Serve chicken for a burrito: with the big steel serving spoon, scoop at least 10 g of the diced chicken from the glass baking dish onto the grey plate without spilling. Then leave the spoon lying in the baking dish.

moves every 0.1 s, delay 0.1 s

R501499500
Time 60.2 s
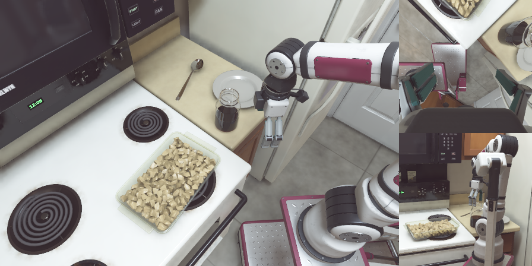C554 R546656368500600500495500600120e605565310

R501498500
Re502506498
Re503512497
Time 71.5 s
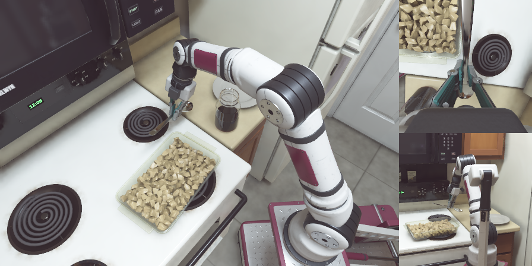C554 R477678397477597489415485550009e544590336

R491481448490502504500
R490483447489501505500
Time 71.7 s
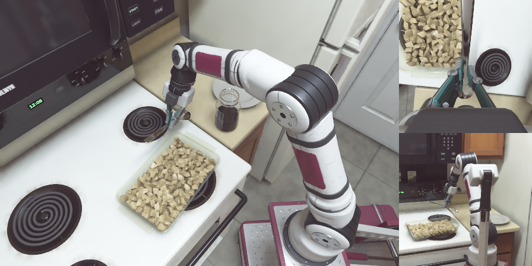C554 R475675388474595484416486552009e545589333

R490483448488501505500
R489484447488501505500
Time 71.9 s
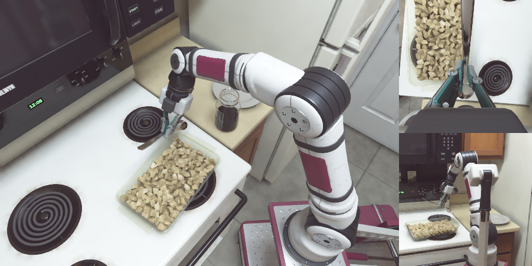C554 R472671374470592476417487554009e550585328

R489485447488501506500
R488488446487501506500
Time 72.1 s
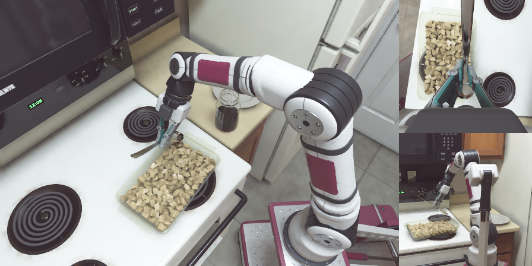C554 R470668362466588468418489556009e553584325

R487490447486501506500
R487492447486501506500
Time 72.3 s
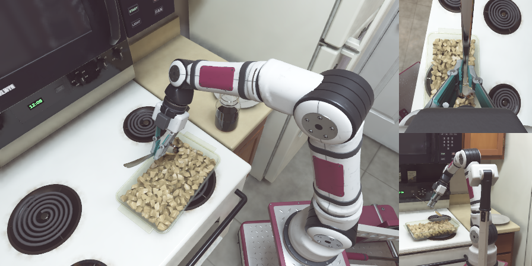C554 R468667354463585462419490557009e554583324

R489495453487501506500
R490498461489501506500
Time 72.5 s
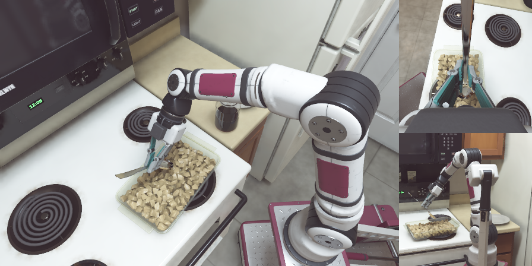C554 R464665339458577452420493559009e556582321

R492499471491501505500
R495499479494501503500
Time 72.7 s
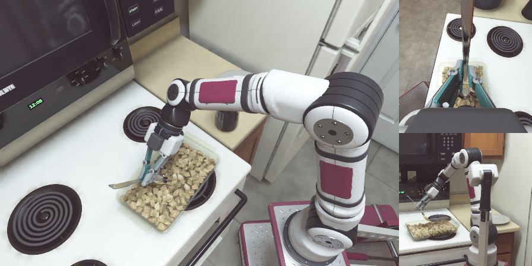C554 R462665333455573448420494560009e556582321

R498499489497501502500
hold
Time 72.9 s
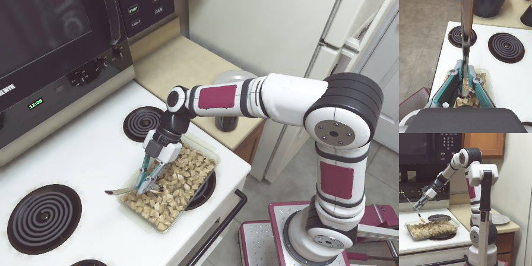C554 R460665328453569445421495561009e556582320

hold
hold
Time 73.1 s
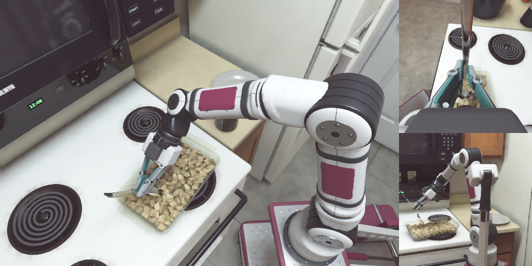C554 R460665328452568445421494562009e556582320

hold
R501498501
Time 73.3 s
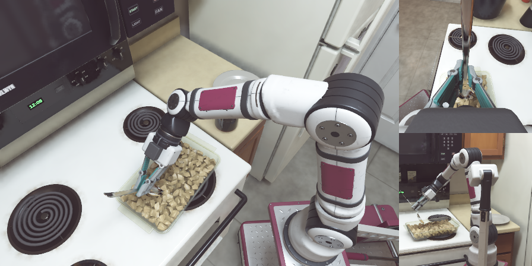C554 R460665328452568445421494561009e556582320

hold
R501499501
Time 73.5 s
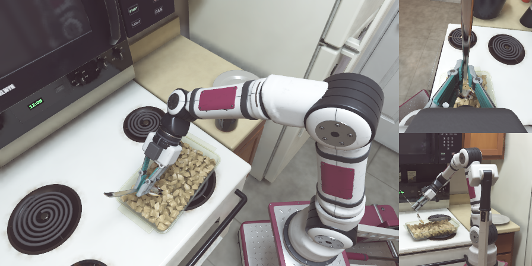C554 R460665328452568445421494561009e556582320

hold
hold
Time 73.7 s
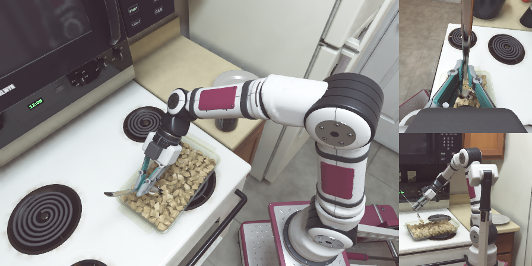C554 R460666328452568445421494561009e556582321

hold
R502505501499500500500
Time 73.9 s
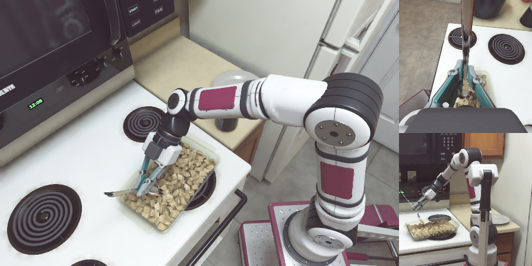C554 R460666328452568445421494561009e556582321

R503513502
R504519504
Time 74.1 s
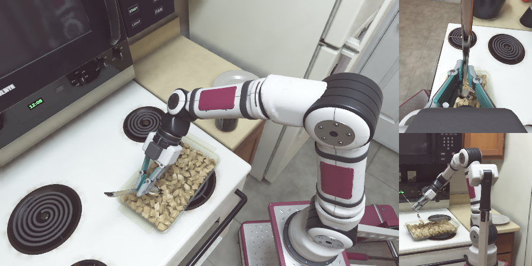C554 R460668328452568444421495562009e554583322

R506519505
R506517505501499499500
